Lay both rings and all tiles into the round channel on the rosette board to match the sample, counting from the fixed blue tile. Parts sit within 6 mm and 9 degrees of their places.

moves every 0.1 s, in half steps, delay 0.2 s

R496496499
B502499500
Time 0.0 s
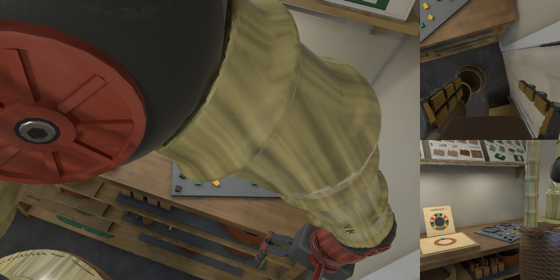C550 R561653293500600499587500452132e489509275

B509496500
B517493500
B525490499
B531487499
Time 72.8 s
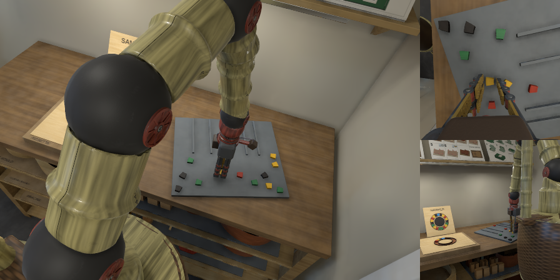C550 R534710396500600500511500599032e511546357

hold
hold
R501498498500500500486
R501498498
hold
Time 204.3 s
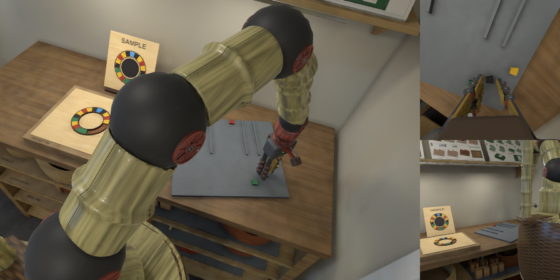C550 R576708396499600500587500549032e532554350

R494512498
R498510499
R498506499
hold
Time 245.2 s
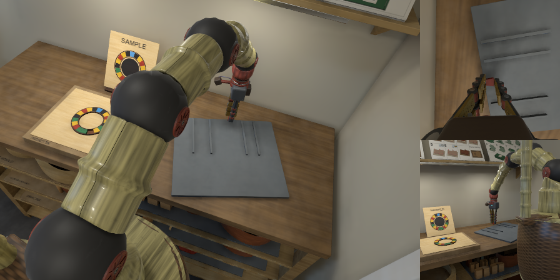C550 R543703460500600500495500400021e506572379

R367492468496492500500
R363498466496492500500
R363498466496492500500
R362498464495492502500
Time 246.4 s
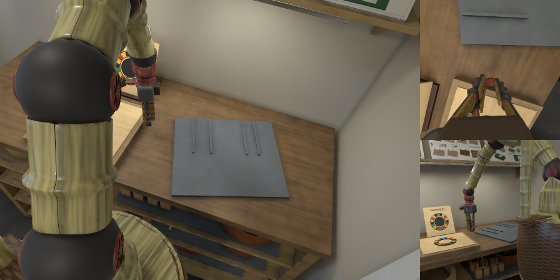C550 R461700440502600494512494401021e463552374

R367500466497492501500
R379502468497494503500
R397502473497494503500
R424502481
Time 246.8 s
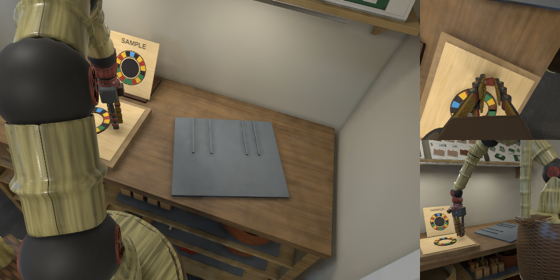C550 R429701432503600491518491402021e442552371

R447502488499496502500
R469500492
R485498494499500502500
R497498497
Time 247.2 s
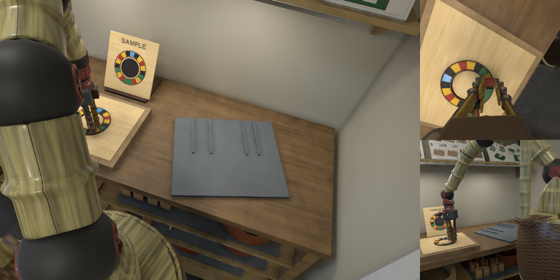C550 R415702429503599490521490403021e436553370

hold
hold
hold
hold
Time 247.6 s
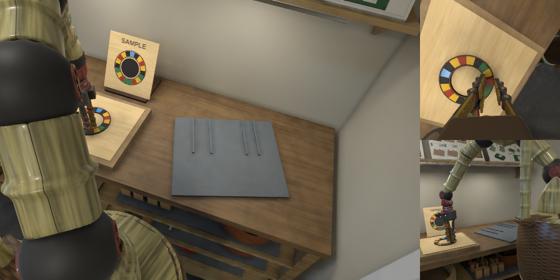C550 R413702429502599490521489403021e435554370

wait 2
R501500496
R501506496
R501508496
R501504498
R499500502
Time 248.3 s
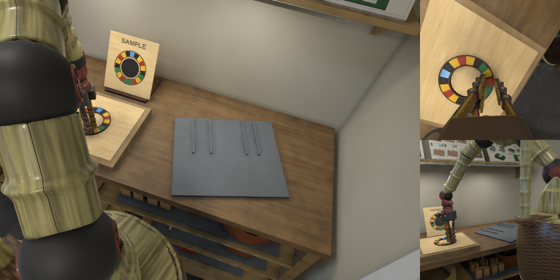C550 R413704428503599489521489403021e435555371

R500500504502500501500
R501500503508500501500
R501500496512500502500
R502498494514500503500
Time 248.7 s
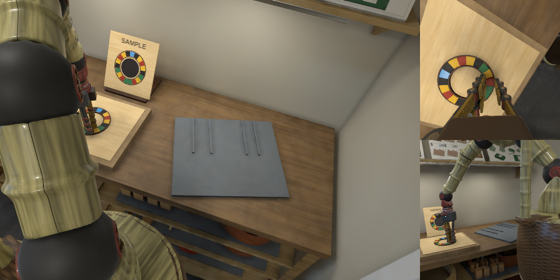C550 R413705429502599490521490403021e435555370

R502498494512500502500
R501498496508500501500
hold
hold
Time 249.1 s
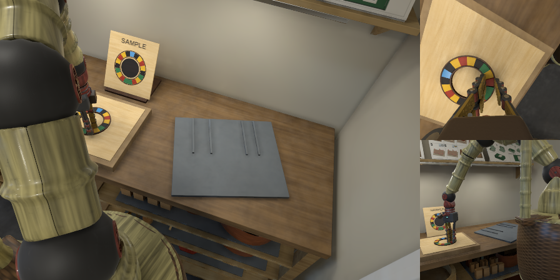C550 R413705429501600499521498402021e435553368

R499496497500500500510
hold
hold
hold
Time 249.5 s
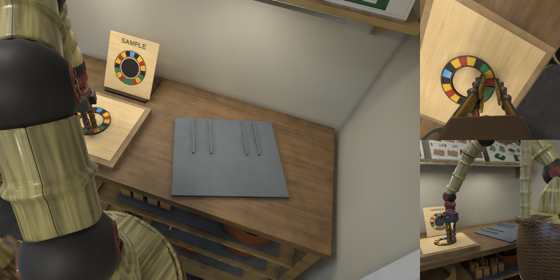C550 R413705429500600500522500402021e435552368

hold
hold
hold
hold
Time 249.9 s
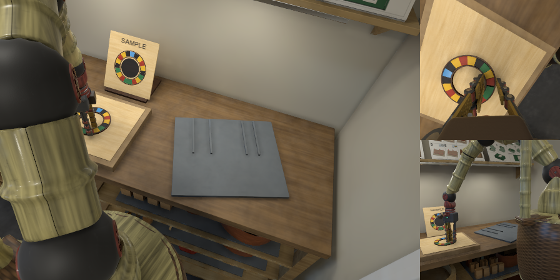C550 R412705429500600500522500402031e435552368

R501488496500500500529
R501480496
R503468493
R505458487
R510446474
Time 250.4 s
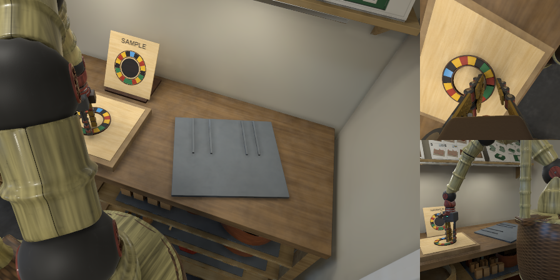C550 R413703429500600500522500402031e436551367

R513438460
R520434443
R523432436
R525434430
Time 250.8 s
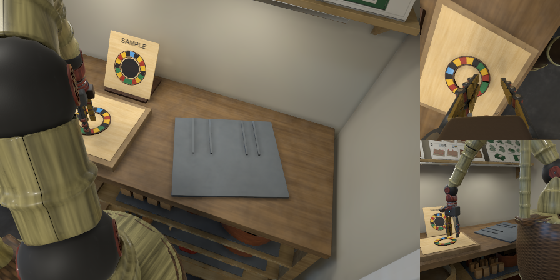C550 R415692422500600500522500402060e439538358

R523438430
R522446433
R520452443
R515464456
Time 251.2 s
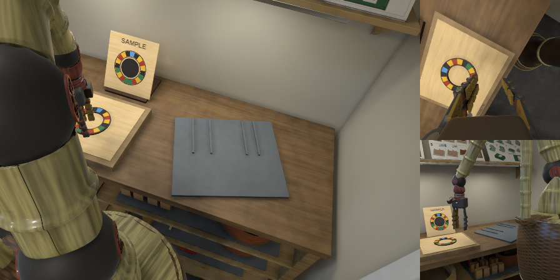C550 R420679408500600501522501402060e443525345

R512476470
R506488485
R502494494
hold
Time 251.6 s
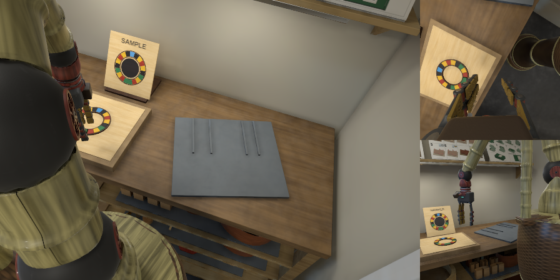C550 R423673401500600500522500402060e446520339

hold
hold
hold
hold
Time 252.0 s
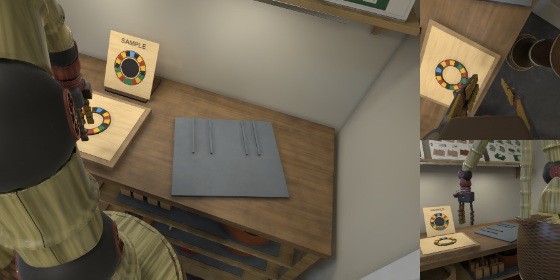C550 R423673401501600500522500402060e446520339

hold
hold
hold
hold
